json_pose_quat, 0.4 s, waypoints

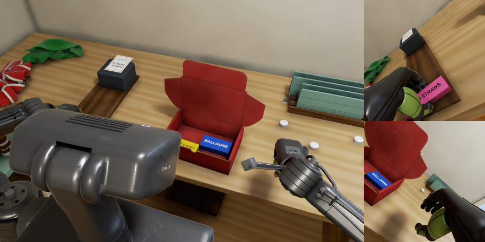R 436 -238 944, 26 2 -96, 96 9 26, 35, tips 15 22 124, 21 71 125, 4 72 125, -12 72 121, -28 74 109. L 461 450 833, 7 1 -100, -100 -6 -7, 30, tips 16 -22 124, 21 -68 126, 4 -68 126, -12 -67 122, -28 -64 110. Base. Camera -119 -171 1618, 66 25 -71, 33 -94 -2
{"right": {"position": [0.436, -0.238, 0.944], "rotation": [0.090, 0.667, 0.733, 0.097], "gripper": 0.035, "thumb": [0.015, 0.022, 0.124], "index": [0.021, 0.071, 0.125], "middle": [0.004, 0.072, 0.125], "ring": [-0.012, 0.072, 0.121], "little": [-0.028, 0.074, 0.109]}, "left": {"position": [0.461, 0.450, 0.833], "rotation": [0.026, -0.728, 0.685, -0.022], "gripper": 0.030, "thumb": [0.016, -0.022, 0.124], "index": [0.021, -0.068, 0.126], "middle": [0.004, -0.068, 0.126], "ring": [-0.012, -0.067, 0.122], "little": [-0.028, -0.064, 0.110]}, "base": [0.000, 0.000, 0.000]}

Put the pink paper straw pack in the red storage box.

{"right": {"rotation": [0.089, 0.667, 0.733, 0.098], "thumb": [0.015, 0.022, 0.125], "middle": [0.004, 0.071, 0.125], "little": [-0.028, 0.075, 0.109]}, "left": {"position": [0.459, 0.451, 0.846], "gripper": 0.015, "thumb": [0.016, -0.035, 0.121], "index": [0.021, -0.062, 0.124], "middle": [0.004, -0.064, 0.124], "ring": [-0.012, -0.066, 0.122]}}
